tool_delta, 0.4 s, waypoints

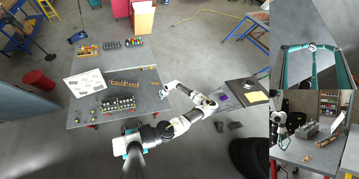R 344 1084 450, 0 100 1, 58 0 -82, 25, tips 0 -28 199, 12 8 199, -11 8 199. Base. Camera 1136, -1 89 46, 100 1 0

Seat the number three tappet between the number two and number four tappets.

R406456437499499508485t500517496i480486491m519486491 B500500500
